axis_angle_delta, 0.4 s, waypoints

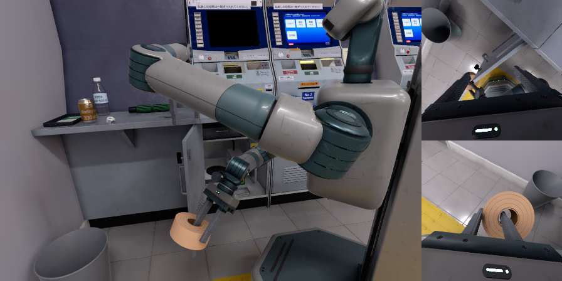R 408 243 460, 23 64 -74, 94 -33 1, 51. L 627 25 791, 0 0 -100, 0 -100 0, 128. Camera 23 676 986, 56 -76 -32, -81 -58 -4

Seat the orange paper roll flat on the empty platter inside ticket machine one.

right position: 2.4 -15.8 -0.7; rotation: -0.36 0.23 -0.91 29.4; gripper: 4.1
left position: 0.0 0.0 0.0; rotation: 0.90 0.25 -0.34 0.1
